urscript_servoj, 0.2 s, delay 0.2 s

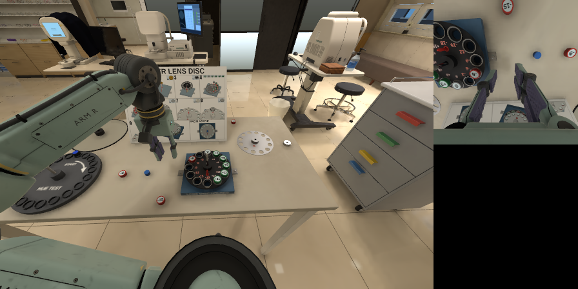R joints -87 106 65 118 -117 -103 -34, 569 153 86, 0 -1 -100, 5 100 -1, 35. Torso joints 550. Base. Camera 238 -2 434, 72 -2 -69, -3 -100 0
servoj([-1.5260, 1.8559, 1.1313, 2.0578, -2.0427, -1.7958, -0.5996])
rq_move(181)
set_torso([0.550])
set_base([0.000, 0.000, 0.0000])

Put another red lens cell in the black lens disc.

servoj([-1.6790, 1.8421, 1.1852, 1.9602, -1.9791, -1.8033, -0.3308])
set_base([0.000, 0.000, -0.0001])
